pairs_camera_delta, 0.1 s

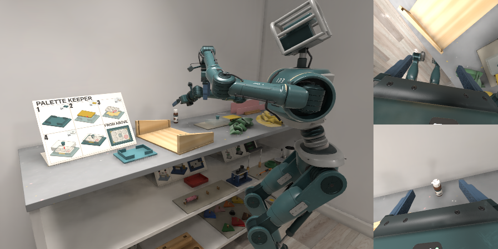R -36 -142 1584, -49 25 83, 82 -18 54, 110. L 101 -147 1189, 0 96 27, 19 -27 94, 110. Base. Camera 447, 0 -96 -27

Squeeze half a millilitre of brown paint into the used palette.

R: position x=+0 y=-1 z=+1 rotation rx=-0.1 ry=+0.0 rz=+0.2 | L: position x=+0 y=+0 z=+0
